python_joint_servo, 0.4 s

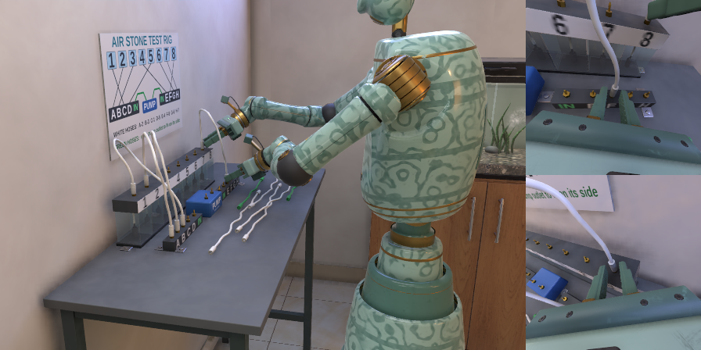R joints 53 31 -45 88 60 -50 18, 673 -133 945, 71 48 -51, 55 -83 -1, 22. L joints 56 6 -82 86 13 -81 101, 570 -66 851, 85 -18 -50, -20 -98 0, 22. Torso joints 308. Base. Camera 117 1405 1304, 22 -93 -28, -97 -23 0
right.servo_j([0.931, 0.550, -0.790, 1.542, 1.054, -0.879, 0.321])
right.gripper.move(0.022)
left.servo_j([0.984, 0.105, -1.438, 1.493, 0.230, -1.407, 1.768])
left.gripper.move(0.022)
torso.move(0.308)
base.move(0.000, 0.000, 0.000)

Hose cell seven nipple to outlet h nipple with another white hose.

right.servo_j([0.896, 0.744, -0.763, 1.805, 1.159, -1.016, 0.425])
left.servo_j([0.969, 0.156, -1.433, 1.655, 0.329, -1.538, 1.728])
